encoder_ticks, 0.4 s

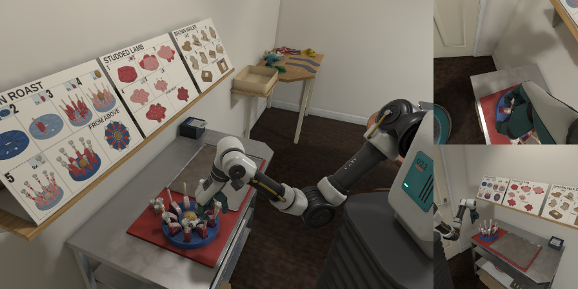R joints 30 -3 100 -1 -110 -8, 497 -208 213, -30 -4 -95, 94 14 -30, 25, tips 15 19 125, 15 75 125, 6 43 74, -10 40 66, -21 39 60. Torso joints 444. Base. Camera 580 424 884, -11 -83 -54, -99 11 3
2390,2010,3182,2042,796,1963,25,15,19,125,15,75,125,6,43,74,-10,40,66,-21,39,60,444,0,0,2048

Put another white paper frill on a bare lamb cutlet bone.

2400,2006,3103,1943,866,2044,25,15,19,125,15,75,125,6,43,74,-10,40,66,-21,39,60,444,0,0,2048
